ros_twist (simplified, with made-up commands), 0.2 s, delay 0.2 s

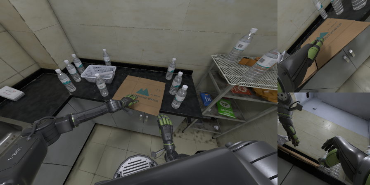R 339 -218 840, 97 -5 -23, 23 -2 97, 36, tips 15 21 124, 21 72 125, 4 73 125, -13 73 122, -27 75 109. L 501 -46 805, 11 -10 -99, -73 67 -15, 28, tips 56 -104 75, 27 -143 97, 4 -150 107, -18 -144 98, -40 -123 86. Base. Head -13 49. Camera 98 -19 1433, 64 -15 -75, -23 -97 0

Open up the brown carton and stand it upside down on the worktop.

right_twist: {linear: {x: 0.008, y: 0.002, z: -0.042}, angular: {x: -0.03, y: 0.05, z: 0.00}}
right_gripper: {position: 0.036}
right_thumb: {thumb_x: 0.000, thumb_y: 0.000, thumb_z: 0.000}
right_index: {index_x: 0.000, index_y: 0.000, index_z: 0.000}
right_middle: {middle_x: 0.000, middle_y: 0.000, middle_z: 0.000}
right_ring: {ring_x: 0.000, ring_y: 0.000, ring_z: 0.000}
right_little: {little_x: 0.000, little_y: 0.000, little_z: 0.000}
left_twist: {linear: {x: 0.000, y: 0.000, z: 0.000}, angular: {x: 0.00, y: 0.00, z: 0.00}}
left_gripper: {position: 0.027}
left_thumb: {thumb_x: 0.000, thumb_y: 0.000, thumb_z: 0.000}
left_index: {index_x: 0.000, index_y: 0.000, index_z: 0.000}
left_middle: {middle_x: 0.000, middle_y: 0.000, middle_z: 0.000}
left_ring: {ring_x: 0.000, ring_y: 0.000, ring_z: 0.000}
left_little: {little_x: 0.000, little_y: 0.000, little_z: 0.000}
cmd_vel: {linear: {x: 0.000, y: 0.000}, angular: {z: 0.00}}
head: {pan: 0.00, tilt: 0.00}
